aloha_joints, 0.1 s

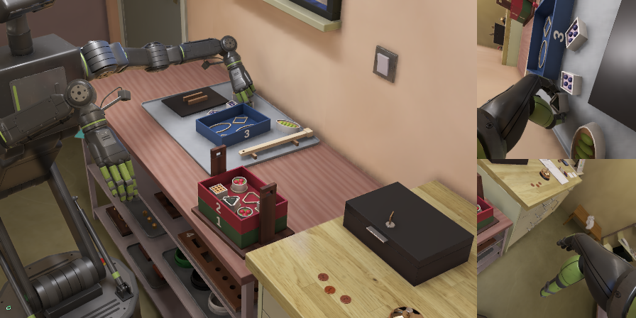R joints 93 18 -71 88 -122 95 -117, 559 -29 274, 0 0 -100, 100 0 0, 96, tips 15 -12 123, 21 106 124, 4 106 125, -13 107 122, -28 104 102. L joints 132 123 -103 42 98 -84 -126, 82 793 27, 18 39 -90, -81 58 8, 37, tips 15 -20 124, 24 -72 125, 6 -72 125, -10 -40 60, -21 -39 54. Torso joints 368. Base. Camera 1657 -608 1108, -64 55 -54, 65 76 0
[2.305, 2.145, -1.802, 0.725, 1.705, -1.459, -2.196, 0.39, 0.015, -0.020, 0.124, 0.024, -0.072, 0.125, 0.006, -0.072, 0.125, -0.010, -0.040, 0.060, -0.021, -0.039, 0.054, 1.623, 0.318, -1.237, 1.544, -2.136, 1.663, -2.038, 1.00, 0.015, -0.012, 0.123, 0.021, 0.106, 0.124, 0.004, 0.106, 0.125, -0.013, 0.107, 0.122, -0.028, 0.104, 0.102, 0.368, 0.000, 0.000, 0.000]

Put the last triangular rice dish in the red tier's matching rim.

[2.297, 2.143, -1.793, 0.731, 1.706, -1.463, -2.189, 0.23, 0.016, -0.033, 0.122, 0.023, -0.066, 0.124, 0.006, -0.065, 0.123, -0.010, -0.041, 0.057, -0.021, -0.040, 0.052, 1.623, 0.318, -1.237, 1.544, -2.135, 1.663, -2.038, 1.00, 0.015, -0.012, 0.123, 0.021, 0.106, 0.124, 0.004, 0.106, 0.125, -0.013, 0.107, 0.122, -0.028, 0.104, 0.102, 0.368, 0.000, 0.000, 0.000]
